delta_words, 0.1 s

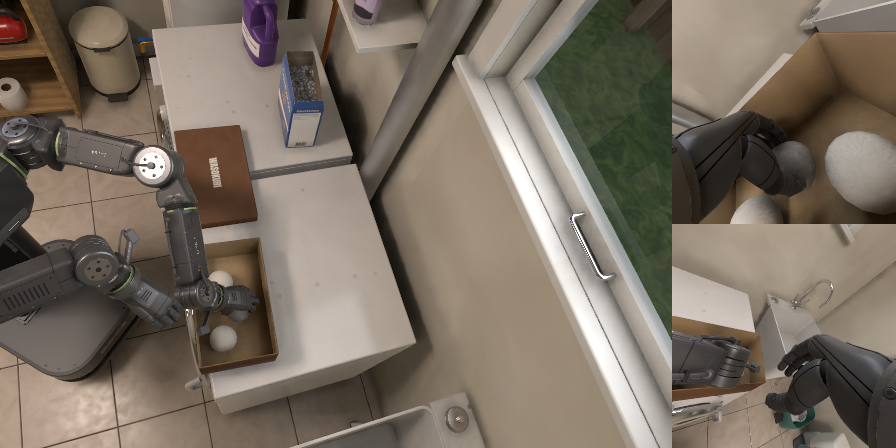R -164 1016 249, 2 100 1, 89 -1 -45, 33, tips 13 16 105, 18 62 105, 3 62 106, -10 63 102, -23 65 92. L -17 1281 310, 0 100 0, -98 0 -21, 51, tips 13 -8 104, 18 -70 105, 3 -73 106, -11 -70 103, -23 -68 92. Camera 1340, 17 90 41, 98 -19 0

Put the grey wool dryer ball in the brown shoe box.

R right 0 open 1i500500500m500500500r500500500l500500500 L up 4 away 1 close 15t500497500i500501500m500502500r500501500l500501500
